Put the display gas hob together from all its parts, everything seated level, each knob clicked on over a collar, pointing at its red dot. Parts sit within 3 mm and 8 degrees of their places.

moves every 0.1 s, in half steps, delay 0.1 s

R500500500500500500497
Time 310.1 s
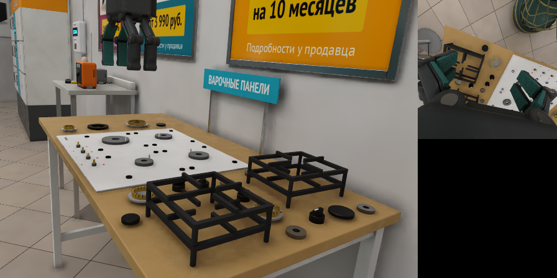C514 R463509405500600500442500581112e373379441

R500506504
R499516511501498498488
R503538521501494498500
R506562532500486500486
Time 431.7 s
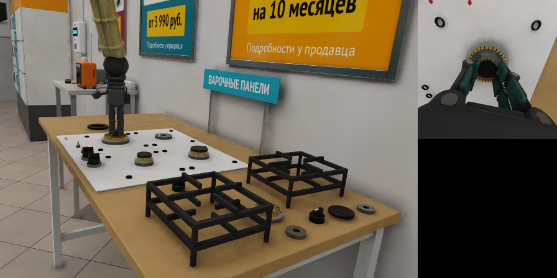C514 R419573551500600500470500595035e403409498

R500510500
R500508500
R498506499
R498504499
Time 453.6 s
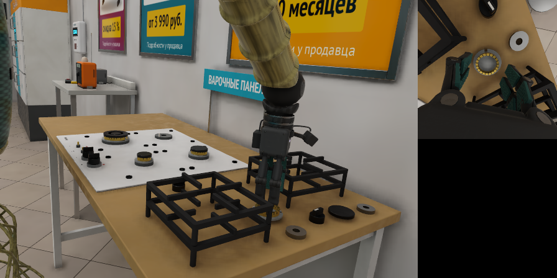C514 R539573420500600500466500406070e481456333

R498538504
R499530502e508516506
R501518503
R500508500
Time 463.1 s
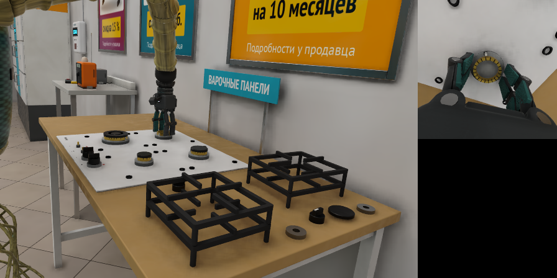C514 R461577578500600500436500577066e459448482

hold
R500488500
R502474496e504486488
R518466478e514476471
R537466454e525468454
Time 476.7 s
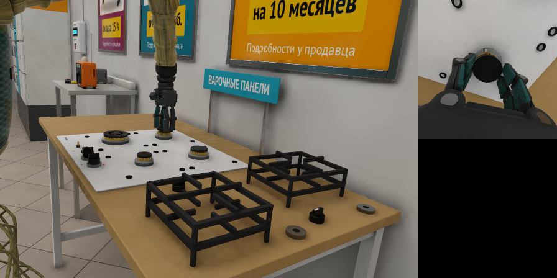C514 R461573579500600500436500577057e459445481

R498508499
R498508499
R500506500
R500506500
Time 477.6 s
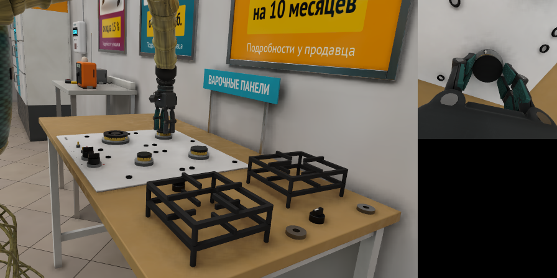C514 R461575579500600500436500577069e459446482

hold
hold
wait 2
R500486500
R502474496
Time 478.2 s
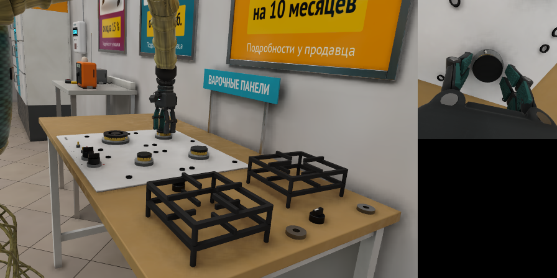C514 R461575579500600500436500577070e459446481

R514470471e514474471
R528472445e527466451
R540482420e534462437
R547490407500498500497e537464431
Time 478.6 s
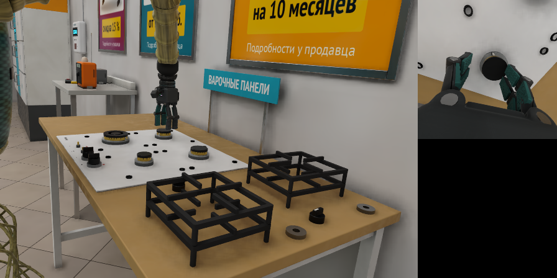C514 R465569570500600500436500577070e464438472

R548496403e536468428
R548498403e534472428
R549500402e532476427
R551500403497502501497e530478426
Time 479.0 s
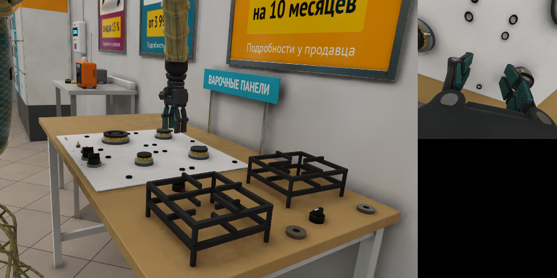C514 R477568546501600501436500576067e471431455

R548498403e530482426
R548500403
R548500403
R548500403e523486422
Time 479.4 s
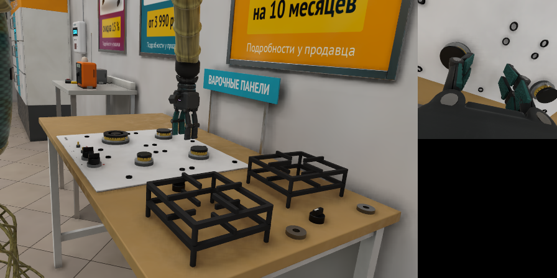C514 R487568527500600500436500577064e477427439

R548500403e523492418
R548500403500500500496e521492419
R550498404e516492419
R550498404e513494420
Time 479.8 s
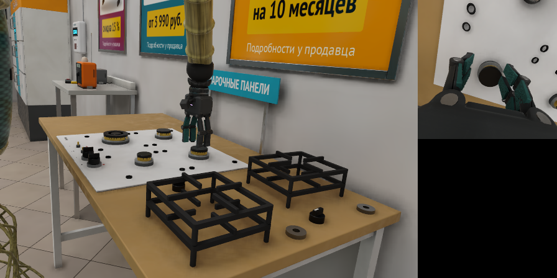C514 R498568506500600501436500577059e482425420

R548500403e513498420
R548500403e512500419
R548500403e507502419
R548500403498500499496e505504418
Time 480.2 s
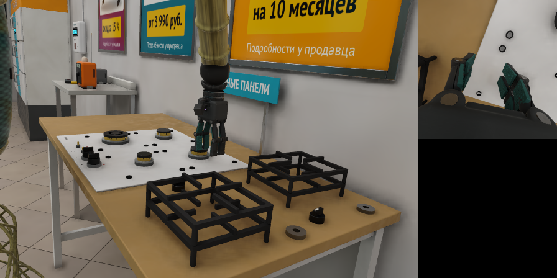C514 R510568482500600501436499577060e484425401

R547498405e504506417
R548500403498500499496
R548500403
R550498404e496512418
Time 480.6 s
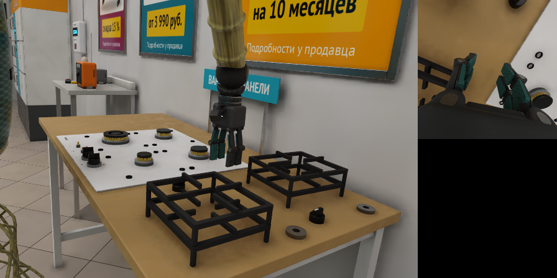C514 R520568463500600500436500577055e484426382

R550500404e496518415
R548500403e493518420
R548500403
R547498405500500500500
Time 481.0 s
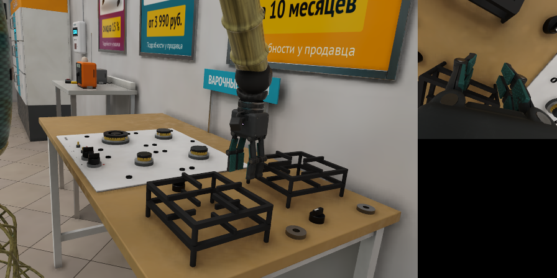C514 R532568439500600500436500577055e483430364

R547500405e488520429
R547502405e488524431
R550504404e488526436
R547504407e488526443
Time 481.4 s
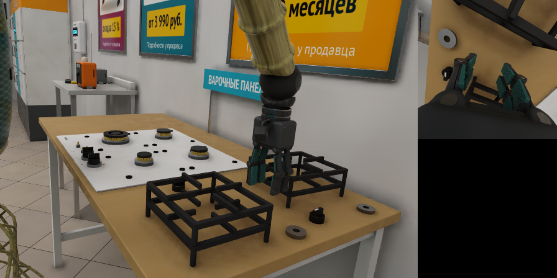C514 R543569417500600501436499577055e480435348

R541504418e490524453
R535508430e494524463
R523512454
R512512477
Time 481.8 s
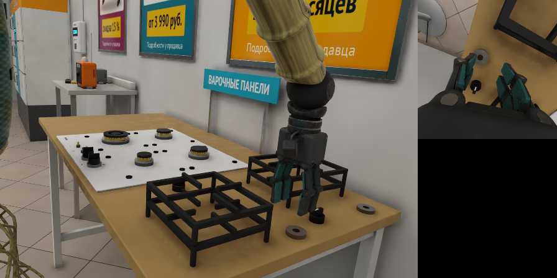C514 R551571402500600501436499577055e478441339

R505506494
R500500500
hold
hold
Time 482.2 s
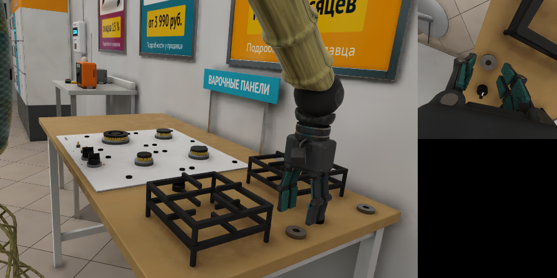C514 R551572401500600500436500577055e478441339

hold
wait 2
R499498502
R500498504
hold
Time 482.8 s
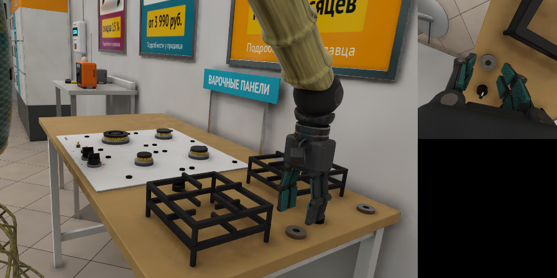C514 R552572401500600500436500577055e479441339

R499498502
hold
hold
R497512501
R496524498
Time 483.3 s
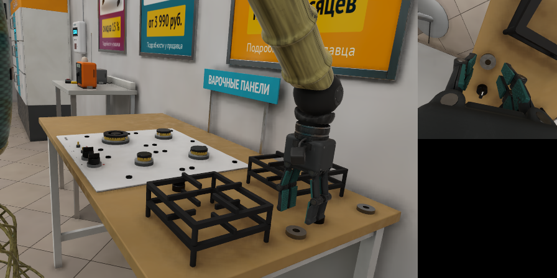C514 R551573401500600500436500577055e479441339

R496536498
R498542499e514524507
R497534501
R497520501
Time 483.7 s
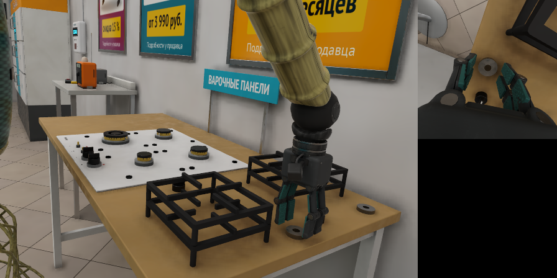C514 R551581401500600500436500577055e481445341

R499506502
hold
hold
R500500500500500500460
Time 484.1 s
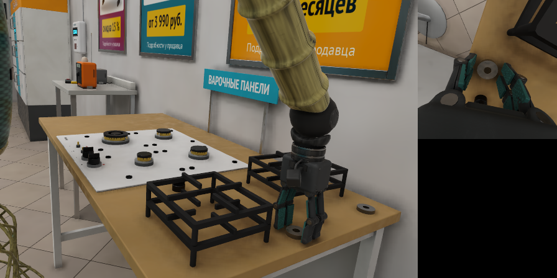C514 R551582401500600500436500577055e482446341

R500498500500500500460
R497498501500500500460
R497498501500500500462
hold
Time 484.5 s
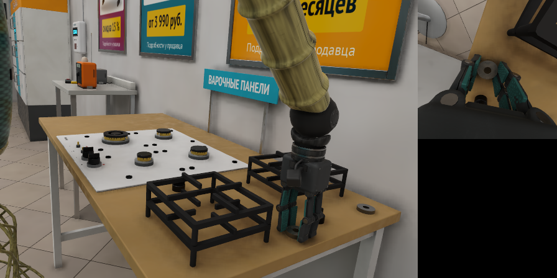C514 R551582401500600500436500577037e482446341

hold
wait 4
R499486502
R499468502
R499440502e480474486
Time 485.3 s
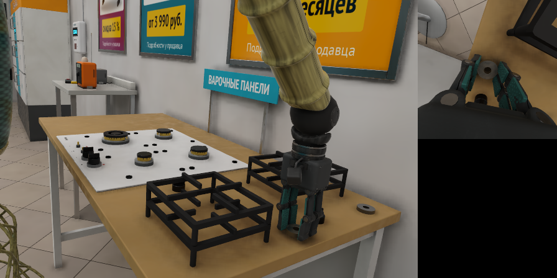C514 R551579401500600500436500577037e481444340

R496418503e472464479
R487404509e468456479
R472404520e467450486
R448426537e470450496
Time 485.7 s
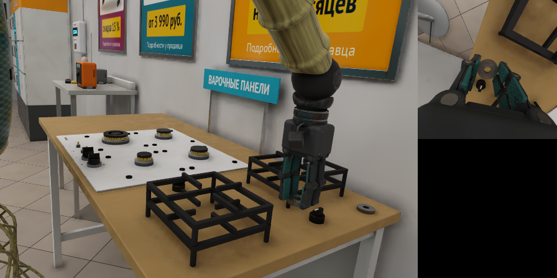C514 R547558404501600501436500577037e474434336

R428452554e478454509
R417474563e484458519
R411488567e489462526
R411498567e494466530
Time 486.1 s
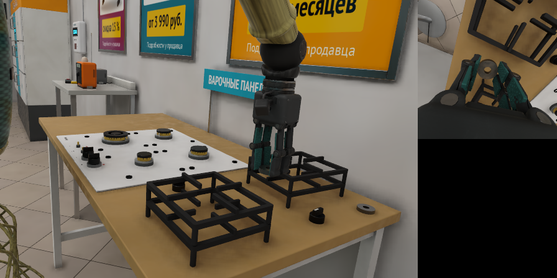C514 R531553416501600500436501577037e469424340

R411502567e499470538
R411506567e501470543
R411508567e502470550
R411508565e504472555
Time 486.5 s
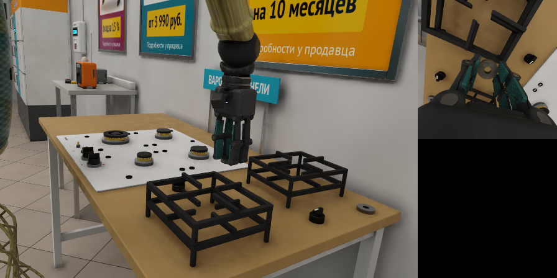C514 R511554430501600500436500577037e469417350

R411506565e504472560
R411506567e504472567
R411508567e504474573
R411508565e501474579
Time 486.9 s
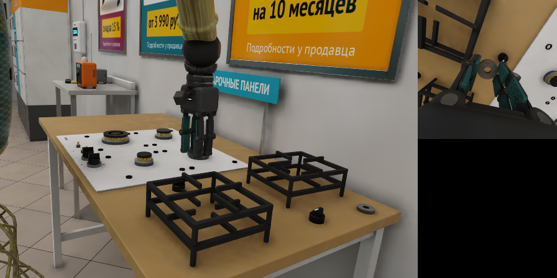C514 R491555444501600500436501577037e469410365

R411508565e500476585
R412506568e498476589
R412508568e495478596
R411508567e491480598
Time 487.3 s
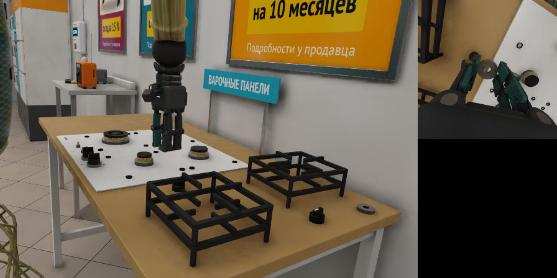C514 R472557459501600500436501577037e468403386

R411508565e486482600
R413506566e479484604
R412506568e474486606
R412508568e471490606
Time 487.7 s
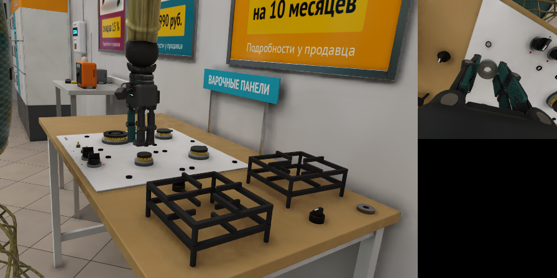C514 R453559473501600500436501577037e463399410

R411508567e465492606
R411508567e460494603
R412506568e457498599
R412508568e453500597
